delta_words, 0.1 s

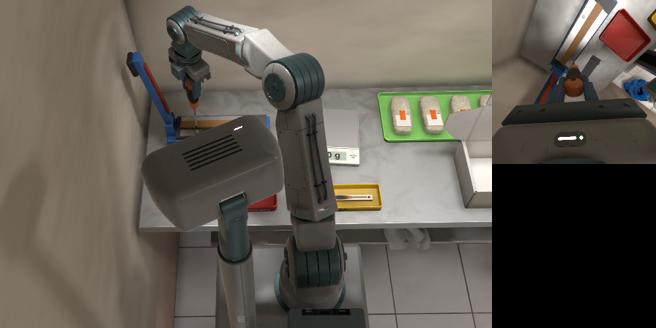R -178 1194 996, -5 100 -1, 65 2 -76, 31. Base. Camera 2315, -3 84 54, 100 3 0

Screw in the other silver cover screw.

R left 1 down 4 near 1 ccw 7 close 9 B500500500
